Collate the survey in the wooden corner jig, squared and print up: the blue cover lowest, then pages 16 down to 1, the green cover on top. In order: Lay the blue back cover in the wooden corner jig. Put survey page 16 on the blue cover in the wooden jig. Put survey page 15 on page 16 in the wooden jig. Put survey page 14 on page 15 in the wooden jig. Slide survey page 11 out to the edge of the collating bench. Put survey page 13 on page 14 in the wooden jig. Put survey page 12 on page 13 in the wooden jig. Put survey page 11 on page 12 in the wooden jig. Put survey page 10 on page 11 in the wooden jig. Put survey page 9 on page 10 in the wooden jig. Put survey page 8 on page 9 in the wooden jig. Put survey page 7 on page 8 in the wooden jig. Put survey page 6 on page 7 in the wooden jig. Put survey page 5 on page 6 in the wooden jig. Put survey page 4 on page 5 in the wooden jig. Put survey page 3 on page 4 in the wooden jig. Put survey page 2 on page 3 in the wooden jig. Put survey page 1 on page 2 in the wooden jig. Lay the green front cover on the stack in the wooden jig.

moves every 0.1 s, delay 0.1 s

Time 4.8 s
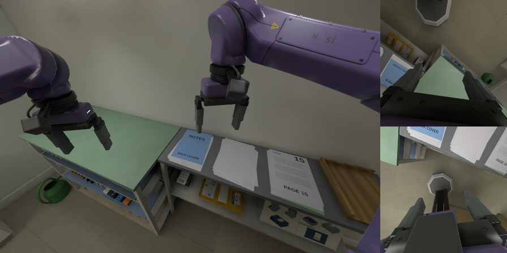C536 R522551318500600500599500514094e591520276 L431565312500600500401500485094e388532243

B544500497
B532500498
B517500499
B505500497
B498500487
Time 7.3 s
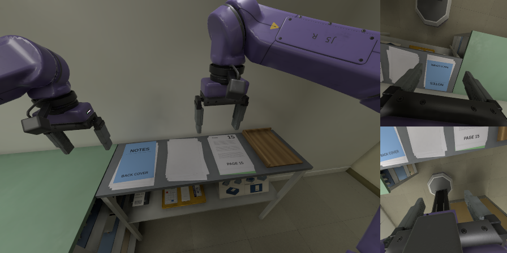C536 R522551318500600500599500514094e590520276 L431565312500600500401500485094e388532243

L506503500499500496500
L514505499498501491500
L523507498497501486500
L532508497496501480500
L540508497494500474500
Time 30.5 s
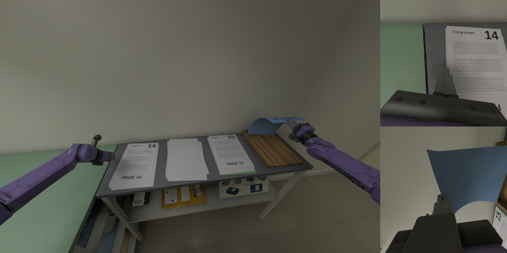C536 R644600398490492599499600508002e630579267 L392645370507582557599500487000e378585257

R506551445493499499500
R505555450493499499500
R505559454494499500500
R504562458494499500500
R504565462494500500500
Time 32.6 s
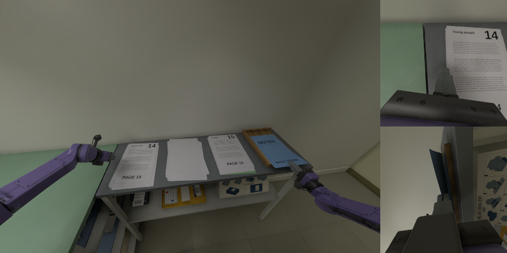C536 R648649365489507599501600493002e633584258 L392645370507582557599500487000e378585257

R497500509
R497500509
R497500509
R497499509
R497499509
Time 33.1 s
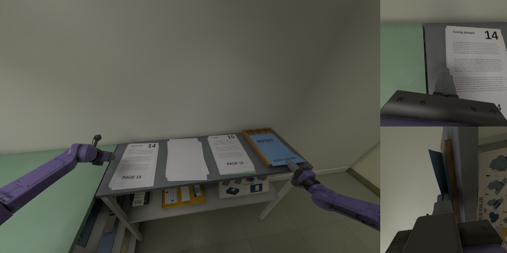C536 R647650368489507599501600493002e632584261 L392645370507582557599500487000e378585257

R497500509
R497500509
R497500509
R495500510
R494500510
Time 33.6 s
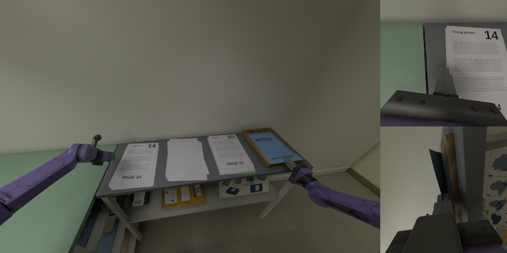C536 R646649372489507599501600493002e631585263 L392645370507582557599500487000e378585257

R495500509
R496500507
R499500505
R500500503500500500511
R501500501
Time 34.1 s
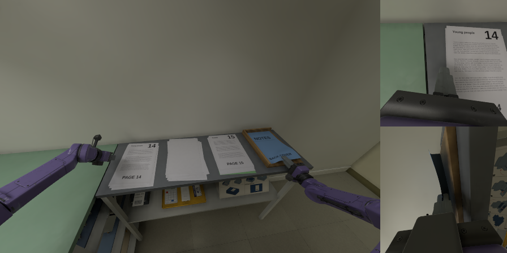C536 R644649375489507599501600493002e630585266 L392645370507582557599500487000e378585257

hold
hold
hold
R501500496
R501500493
R502500490
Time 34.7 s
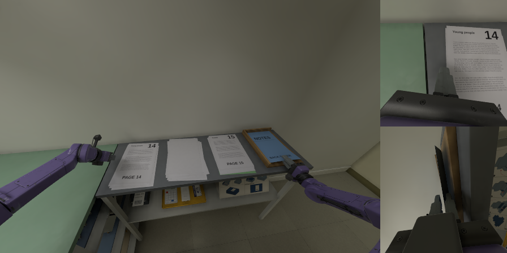C536 R645650375489507599501600493013e630585266 L392645370507582557599500487000e378585257

R502499489
R501500489
R501500489
R501500489
R501500488
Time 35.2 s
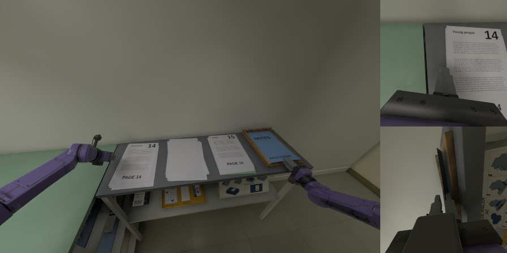C536 R645650371489507599501600493013e631584263 L392645370507582557599500487000e378585257

R503500482
R503500477
R502500481
R501499488
hold
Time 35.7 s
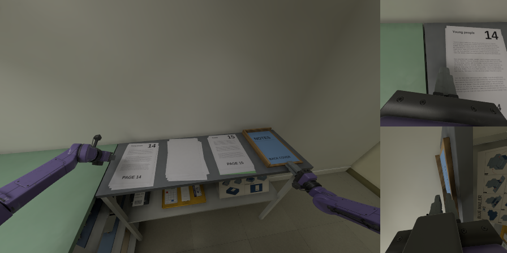C536 R646650364489507599501600493013e633583257 L392645370507582557599500487000e378585257

hold
R500500500
hold
R499500497 L503499498
R489497485499500500500 L520497493501501500500
R476494472498501500504e508490463 L539494487502502500500
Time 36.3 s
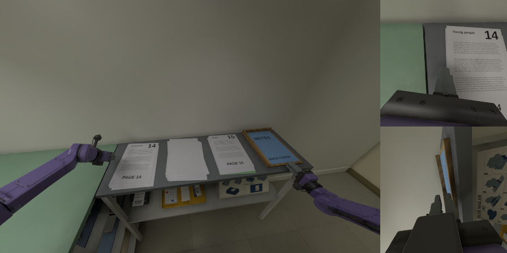C536 R646649363489507599501600493013e634583256 L392645370507582557599500487000e378585257

R460490467497501500500e508486455 L554491482503503500500
R447488469496501500507e505487456 L562490480504503499500
R437488476496500500500 L565490480504503499500
R432489481495500499508 L566493481503503499500
R429493484495500499500 L566495482503503499500
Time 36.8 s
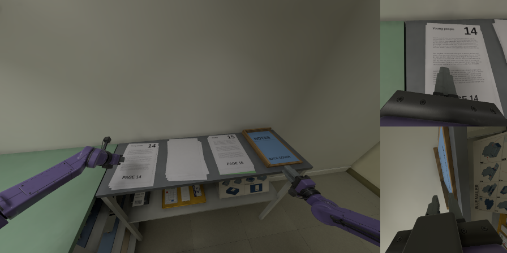C536 R632647353491511599501599489024e636579242 L411642365509580560599500484000e376584255

R429497486495501499507 L567497482503503499500
R429503487495501500500 L568499482504503499500
R429508489494502500506 L569501483504503499500e511509517
R430513492494502500500 L568504485504503499500
R431517494494503499507 L568506486503503499500
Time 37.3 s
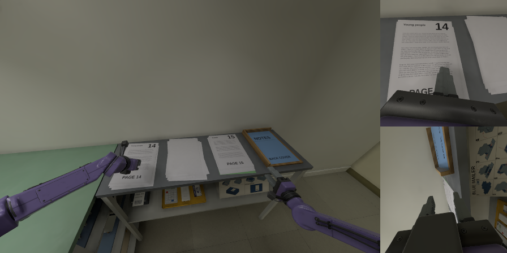C536 R604646348493517598501598483045e636579239 L436640357512577563598500481000e378584258

R431521494493503499500 L568507487503503499500
R432522494493503499506 L568510488504503499500
R432523493492502499500 L568513489504503499500
R432521491492502499507 L564517491504503499500
R431519489491500499500e472520560 L550519495
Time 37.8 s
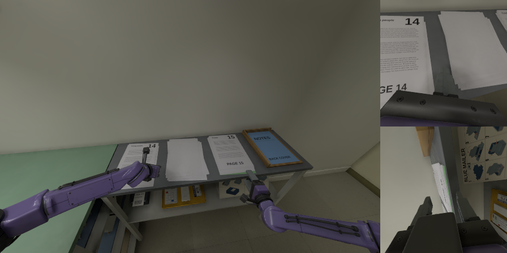C536 R578653345496525597501597475058e633584259 L463644352516574566597500477000e387589268

R430517486490499499506 L533520499
R429514482488498499500 L517515500
R429511479488496499508
R429508478487495499500
R429506480487494499507e460514541
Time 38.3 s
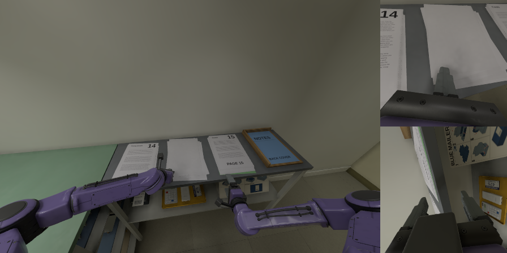C536 R551660340496538592502592462079e621590281 L476650351517572567597500475000e394594275

R430506490487494499500
R433506502488494499505
R443506523491495500500
R454506539494497500500
R468505542
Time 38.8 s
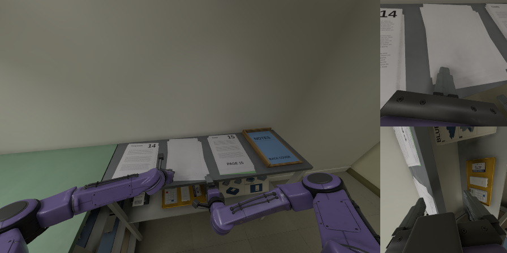C536 R525662338490552585507585448091e604595297 L476651351517572567597500475000e395594275

R479503537 L500500500
R489501524
hold
hold
hold
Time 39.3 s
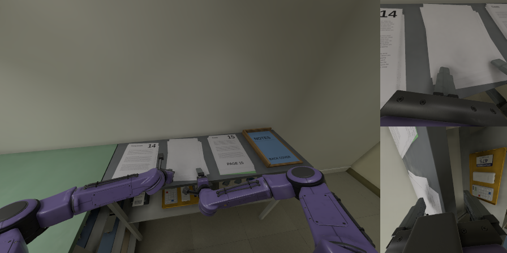C536 R516664351489555583507584446091e596595301 L476651351517572567597500475000e395594275

hold
R500504500 L501505498
R500508500 L503511496
R500511500e499508498 L503516496
R500510500 L502518497e502513497
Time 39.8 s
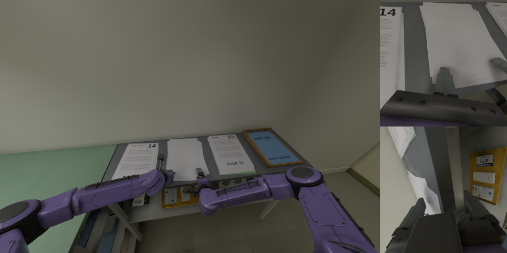C536 R516665351489555583507584446091e596595302 L477652351517572567597500475000e395594275

L500514499e501511497
R502503500 Le500506498
R513502502
R527502505 L500508500499500500500
R540502508
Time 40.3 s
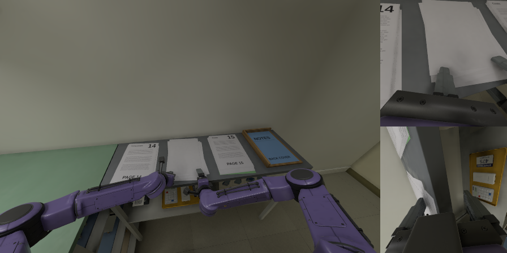C536 R517667352488554584507584447091e596597301 L477655351518571568597500475000e395597275

R545502509
R534502507
R518502504 L499507500
R506498502 L499499500
R500495501 L499491504
